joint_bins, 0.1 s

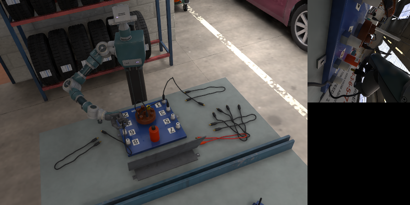R joints 46 48 -56 95 132 -35 -152, 605 -42 79, 81 52 -26, -53 85 3, 2, tips 18 37 106, 19 61 107, 6 45 63, -10 43 56, -22 41 51. Torso joints 685. Base. Camera 1705 208 1283, -73 -3 -68, 4 100 -9

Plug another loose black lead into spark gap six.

125 126 132 127 125 126 129 0 128 128 128 128 128 128 128 128 128 128 128 128 128 128 128 128 128 128 128
